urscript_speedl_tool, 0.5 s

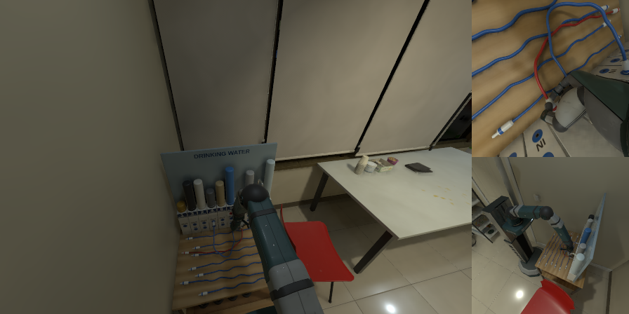R 40 943 623, 51 75 42, -77 61 -18, 0, tips 19 36 106, 18 58 107, 7 45 63. Camera 1775, 0 54 84, 100 0 0

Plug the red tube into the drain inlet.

speedl(in_tool([-0.004, -0.003, 0.001, 0.00, 0.10, 0.04]), a=5)
rq_move(255)
set_thumb([0.000, 0.000, 0.000])
set_index([0.000, 0.000, 0.000])
set_middle([0.000, 0.000, 0.000])
